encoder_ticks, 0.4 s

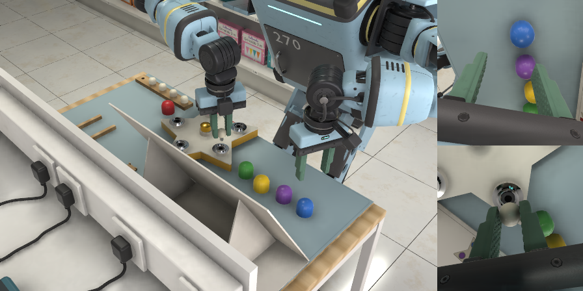R joints 125 9 -101 94 -81 80 -158, 453 27 100, -1 1 -100, -88 48 1, 22. L joints 127 61 -99 120 95 -88 -54, 432 284 118, 0 0 -100, 92 -39 1, 51. Torso joints 413. Base. Camera 1117 694 809, -55 -56 -62, -71 71 -1
3475,2148,903,3117,1132,2957,251,22,3491,2745,920,3417,3123,1052,1430,51,413,0,0,2048

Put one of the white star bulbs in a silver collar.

3470,2149,900,3119,1124,2953,235,18,3491,2745,920,3417,3123,1053,1430,51,413,0,0,2048
